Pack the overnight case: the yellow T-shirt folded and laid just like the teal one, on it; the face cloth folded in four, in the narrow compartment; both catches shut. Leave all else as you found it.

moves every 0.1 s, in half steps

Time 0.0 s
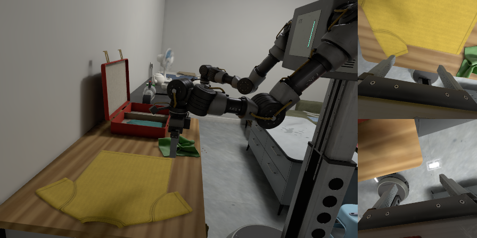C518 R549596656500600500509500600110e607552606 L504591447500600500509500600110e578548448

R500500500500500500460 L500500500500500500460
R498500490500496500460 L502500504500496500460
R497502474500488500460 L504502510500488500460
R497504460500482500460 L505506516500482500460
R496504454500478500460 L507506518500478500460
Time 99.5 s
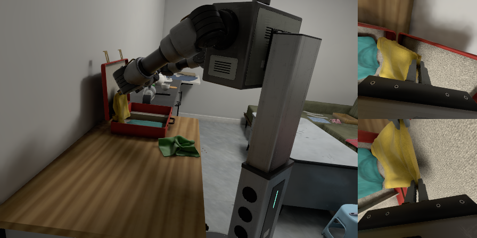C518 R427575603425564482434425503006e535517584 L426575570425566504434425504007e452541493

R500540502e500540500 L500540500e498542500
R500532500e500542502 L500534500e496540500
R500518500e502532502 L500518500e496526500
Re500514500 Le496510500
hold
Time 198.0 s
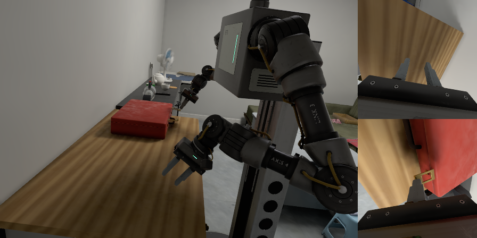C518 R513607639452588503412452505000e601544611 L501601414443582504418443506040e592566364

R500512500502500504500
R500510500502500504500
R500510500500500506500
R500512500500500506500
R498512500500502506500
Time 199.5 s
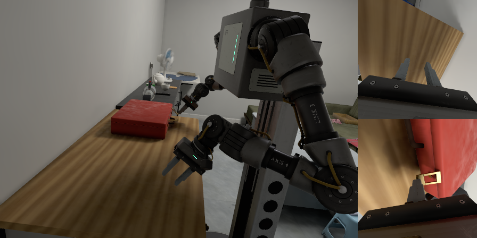C518 R511615639439579504421439505000e603553601 L501601414443582504418443506040e592566364

R494510500500500506500
R494510500500500506500
R492508500500500506500
R492508502502502506500
R492508502502500506500
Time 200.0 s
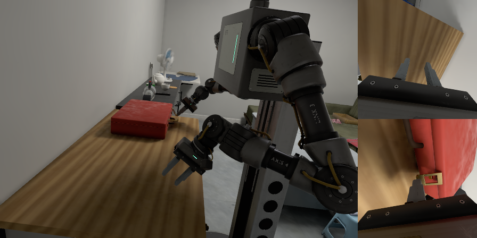C518 R509618639435576504424435505000e602556599 L501601414443582504418443506040e592566364

R492508500500500506500
R492508500500500506500e492514488
R492508500500500506500
R490506502500500506500
R490506502500500506500
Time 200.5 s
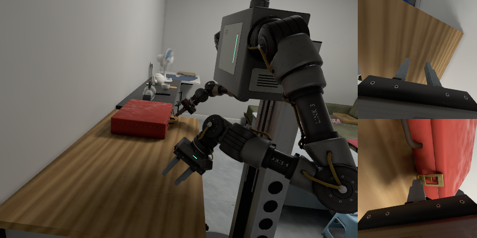C518 R507620639431572504428431505000e600559596 L501601414443582504418443506040e593566365

R492506500502500506500
R490506500502500506500
R490506500500500506500
R488506500500500506500
R490504500
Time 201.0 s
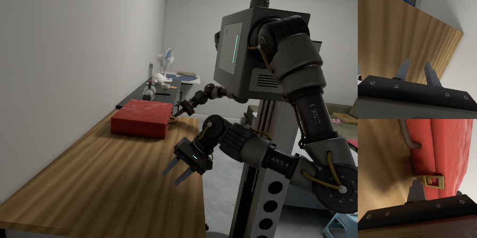C518 R504621639427568504432427504000e599561595 L501601414443582504418443506040e593566365

R492504502500500504500
R492502502500500504500
R492502500500500504500
R492500500502500504500
R494502500502500504500
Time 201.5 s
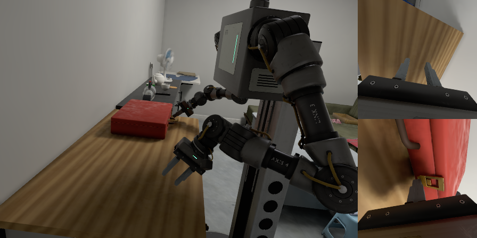C518 R502622639425566505434425504000e597562594 L501601414443582504418443506040e593566365

R494500502500500504500
R492502502
R490502502500500502500
R498502500500500500500
hold
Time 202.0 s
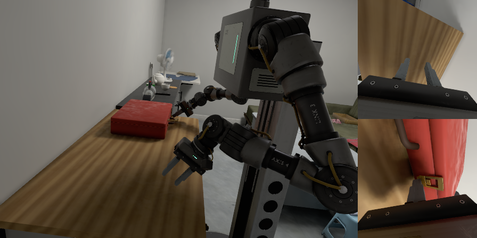C518 R502622640424564505436423504000e597562594 L501601414443582504418443506040e593566365

hold
hold
hold
hold
R510494498500500498500
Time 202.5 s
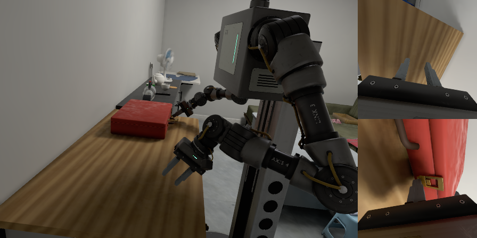C518 R502621640424564505436423504000e597562594 L501601414443582504418443506040e593566365

R520486495500500496500
R524478493500500494500
R526476491500500494500
R526474489500500494500
R525474485498500494500
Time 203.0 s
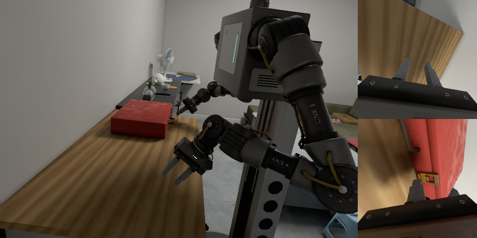C518 R508615637427568505432427504000e603559593 L501601414443582504418443506040e593566365

R521472477498500492500
R521470469500500492500
R519470459500500492500
R516472452498500492500
R510472450498498492500
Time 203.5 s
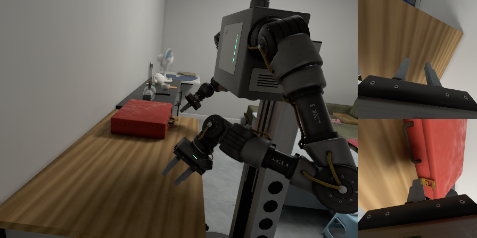C518 R513608627433574505426432505000e611554591 L501601414443582504418443506040e593566365

R504476450496496490500
R500480448494496490500e504490508
R496482444492494490500
R496482442490494490500
R498484440490494490500
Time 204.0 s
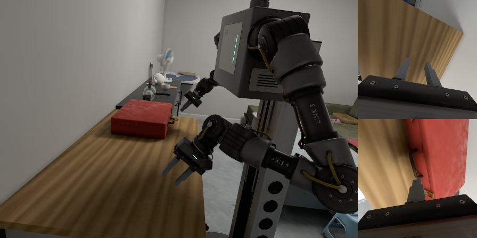C518 R513602612440580497420440505000e613551593 L501601414443582504418443506040e593566365

R498486440490494490500
R496486438490494490500
R496490440490494490500
R496492440490494490500
R496494442492494492500
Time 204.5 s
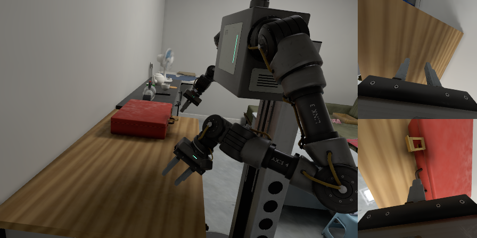C518 R512599596448585488415448506000e609547601 L501601414443582504418443506040e593566365

R496496444494496494500
R496498448
R496500450
R496500452e494510498
R495500456e494498508
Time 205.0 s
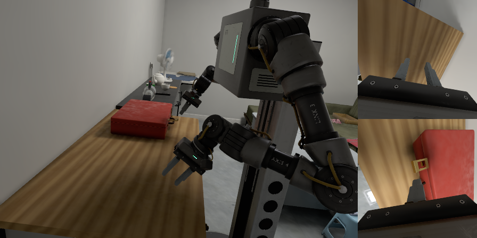C518 R511599583450585486414450506000e606549602 L501601414443582504418443506040e593566365

R497500460e492500508
R497502464
R495502468
R495504472
R499502482
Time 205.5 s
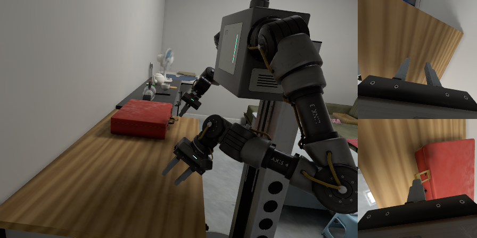C518 R510600574450585486414450506000e603552602 L501601414443582504418443506040e593566365

hold
R500500500
hold
hold
hold
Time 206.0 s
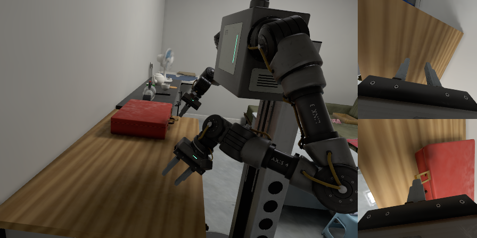C518 R510600574450585486414450506000e603552602 L501601414443582504418443506040e593566365

R498502500
R496506500500498500500
R494510500
R494510500
R494510502
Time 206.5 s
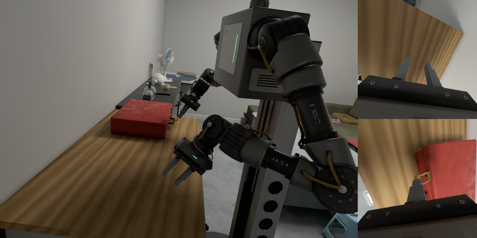C518 R509602574450585485414450505000e602554601 L501601414443582504418443506040e593566365

R496510502
R498510500502500502500
R500510500504502504500
R502510500504502506500
R502510500504502504500
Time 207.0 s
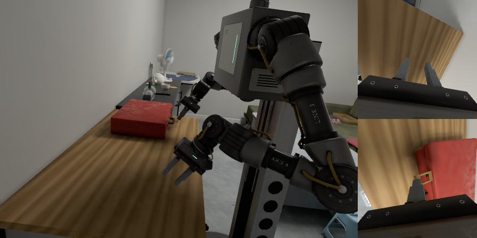C518 R509605574447584487415447505000e605557593 L501601414443582504418443506040e593566365

R502510500504502504500
R500510500502502504500
R500510500502502504500
R500512500504502504500
R500512500504502504500
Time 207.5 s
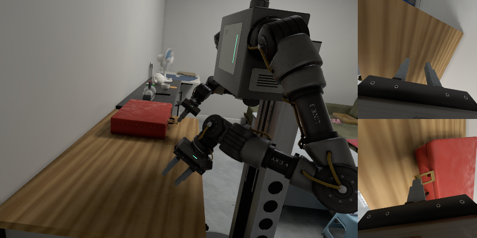C518 R509608574444582491417444505000e609561582 L501601414443582504418443506040e593566365

R500510500502502504500
R498510500502502504500
R498512500504502504500
R498512500504502506500
R498510500504502506500
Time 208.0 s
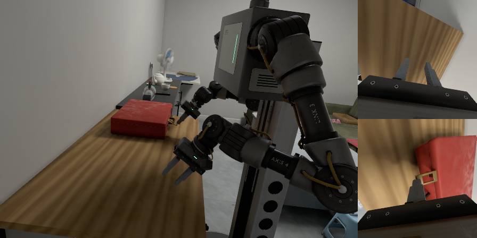C518 R509611574440580494420441504000e612564570 L501601414443582504418443506040e593566365

R498510500504502504500
R496510500502502504500
R494510502502502504500
R496510502504502504500
R496510500504502504500
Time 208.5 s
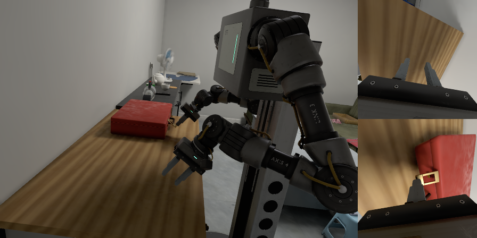C518 R508613574437578497422437504000e612566560 L501601414443582504418443506040e593566365

R496510500502502504500
R494510500502502504500
R492510500504504504500
R492510500504504504500
R494508500502502504500
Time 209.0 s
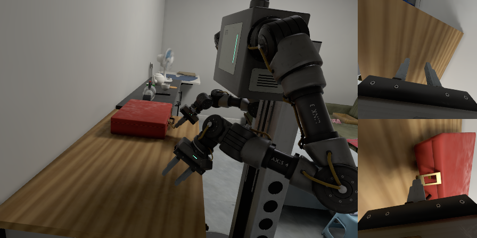C518 R506616574434575500425434504000e611569551 L501601414443582504418443506040e593566365

R494508500502502506500
R492508502504502506500
R492508502504502504500
R492506500502502504500
R492508500502502504500e487506470
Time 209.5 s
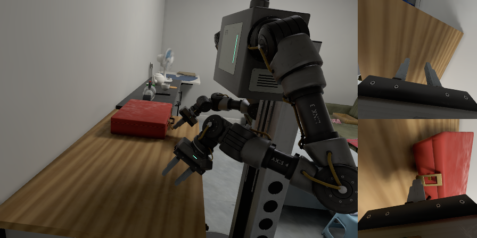C518 R504618574431572503428431504000e609570544 L501601414443582504418443506040e593566365

R492508502502502504500e487506472
R490508502502502504500e491506482
R490506500500500506500e492504490
R490506500500500506500e492504492
R490506502
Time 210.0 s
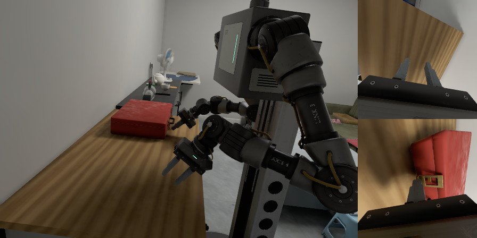C518 R501620574428569504431428504000e606571539 L501601414443582504418443506040e593566365

R488504502500500504500
R490504500500500504500
R490504500502500504500e502500504
R490502500502500504500e506498512
R492502502500500504500e506498514
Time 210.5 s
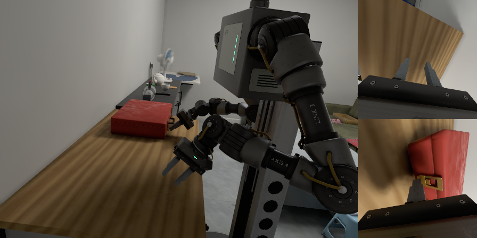C518 R498621574425567504434425503000e606572540 L501601414443582504418443506040e592566364

R494502502500500504500e502498506
R494502502
R494502500500500502500
R494502500500500504500
R492502500
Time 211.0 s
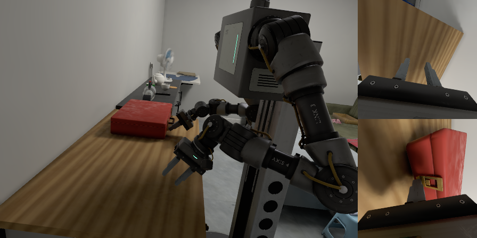C518 R497621575423564505436423503000e606572541 L502601414443582504418443506040e593566365

R490502500
hold
R492504500
hold
hold
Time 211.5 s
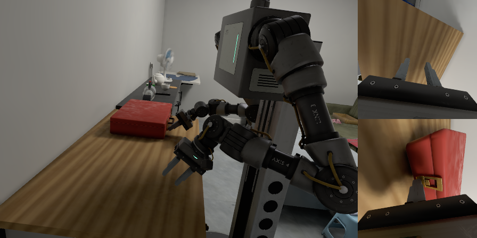C518 R497621575423564505436423503000e605572541 L502601414443582504418443506040e593566365

R494504500
hold
hold
R502498500
R514490498
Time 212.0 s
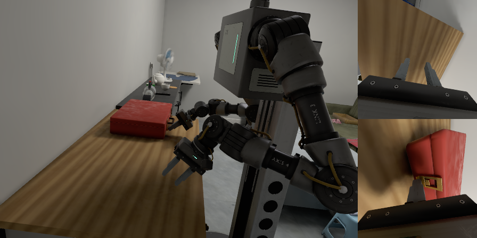C518 R497621574423564505436423503000e605572541 L501601414443582504418443506040e593566365

R524480499
R530474499
R530470501
R530468505500500500510
R530466511
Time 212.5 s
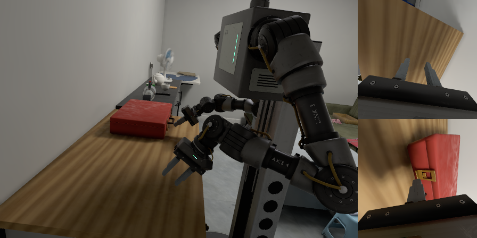C518 R505613575424564505436423503005e613567542 L501601414443582504418443506040e593566365

R529464519500500500525
R531462529
R531460537500500500516
R527462537
R525464539500500500516
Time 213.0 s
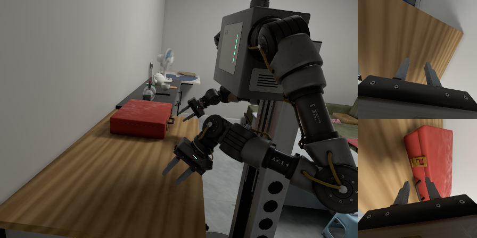C518 R513603583424565505436424503047e622558553 L501601414443582504418443506040e593566365

R523464539
R521466537500498502516
R521468539
R521470541500500500511e517468541
R519472543e509478530
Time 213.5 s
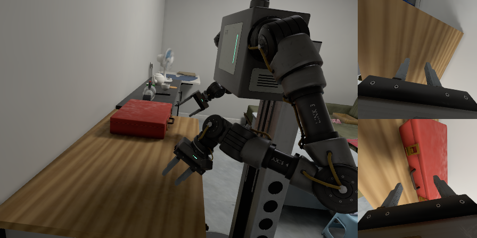C518 R519594594423564504436423503080e629549565 L501601414443582504418443506040e593566365

R515472541e503488520
R513476538e498498514
R513480536e494504510
R509484534e492508508
R507486530e490510508
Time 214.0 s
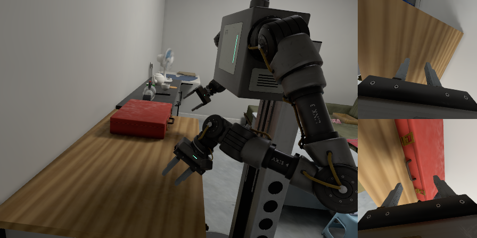C518 R522588604423564505436423503080e628548569 L501601414443582504418443506040e593566365

R505492520e492510506
Re496506502
hold
hold
hold
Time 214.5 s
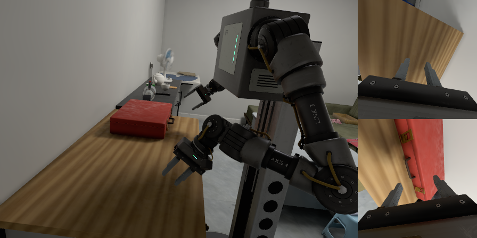C518 R522588605423564505436423503080e627549570 L501601414443582504418443506040e592566364

hold
hold
hold
hold
hold
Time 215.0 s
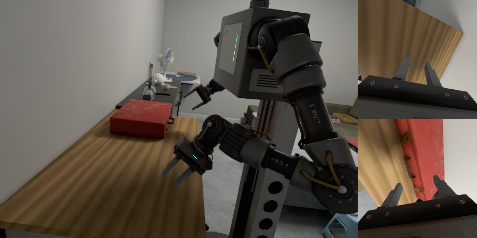C518 R522588605423564505436423503080e627549570 L501601414443582504418443506040e592566364

hold
hold
hold
hold
hold
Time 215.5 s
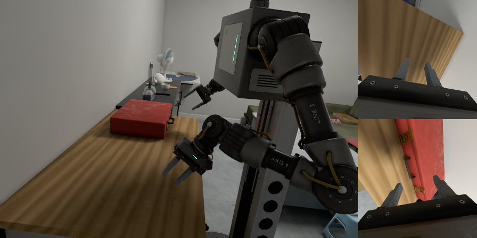C518 R522588605423564505436423503080e627549570 L501601414443582504418443506040e592566364

hold
